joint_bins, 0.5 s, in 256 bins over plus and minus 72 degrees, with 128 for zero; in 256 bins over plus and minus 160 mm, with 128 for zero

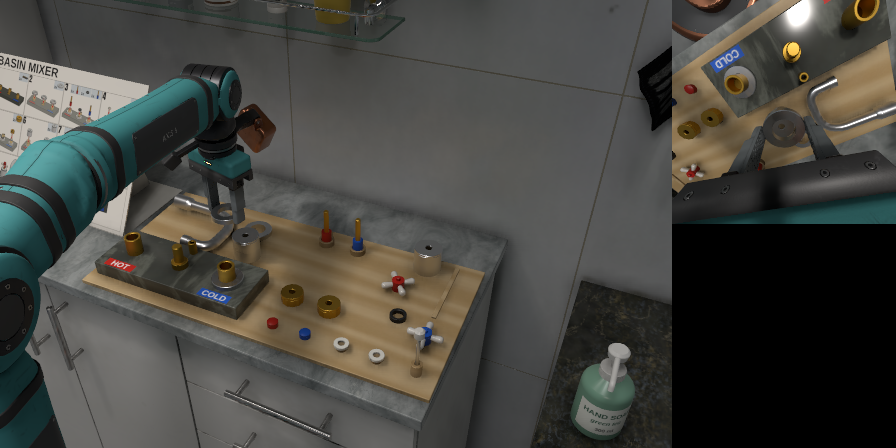R joints 4 -4 102 0 81 25, 616 -38 124, 0 -1 -100, 48 88 -1, 54. Base. Camera -285 -425 779, 80 17 -58, 20 -98 -1

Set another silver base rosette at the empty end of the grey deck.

107 125 132 128 128 149 103 128 128 128
